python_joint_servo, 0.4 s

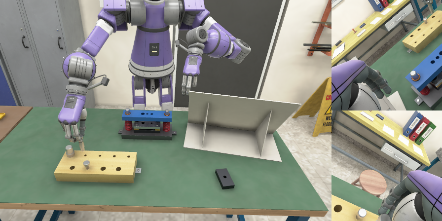R joints 60 32 -26 76 23 -79 32, 619 -316 152, 0 0 -100, 94 -33 1, 12, tips 15 32 124, 24 59 126, 6 59 125, -10 43 56. L joints 59 46 -51 134 42 -89 49, 399 99 193, 0 0 -100, -94 34 0, 59, tips 15 -10 125, 24 -83 126, 6 -84 125, -10 -40 66. Torso joints 518. Base. Camera 1221 -140 632, -82 15 -55, 16 99 3
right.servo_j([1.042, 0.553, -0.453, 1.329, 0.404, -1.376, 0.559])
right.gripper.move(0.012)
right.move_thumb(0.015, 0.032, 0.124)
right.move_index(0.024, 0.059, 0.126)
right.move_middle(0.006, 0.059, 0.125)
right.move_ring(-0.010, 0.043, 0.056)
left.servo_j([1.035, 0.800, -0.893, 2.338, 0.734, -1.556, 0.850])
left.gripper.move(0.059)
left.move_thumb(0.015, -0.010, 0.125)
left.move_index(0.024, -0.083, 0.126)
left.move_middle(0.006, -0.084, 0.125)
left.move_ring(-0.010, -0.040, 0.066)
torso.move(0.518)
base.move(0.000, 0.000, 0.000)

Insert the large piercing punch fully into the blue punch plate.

right.servo_j([0.942, 0.589, -0.480, 1.729, 0.464, -1.578, 0.633])
right.gripper.move(0.000)
right.move_thumb(0.017, 0.051, 0.118)
right.move_index(0.022, 0.048, 0.122)
right.move_middle(0.006, 0.051, 0.122)
right.move_ring(-0.010, 0.042, 0.056)
left.servo_j([1.034, 0.800, -0.893, 2.339, 0.733, -1.556, 0.850])
left.move_ring(-0.010, -0.040, 0.065)
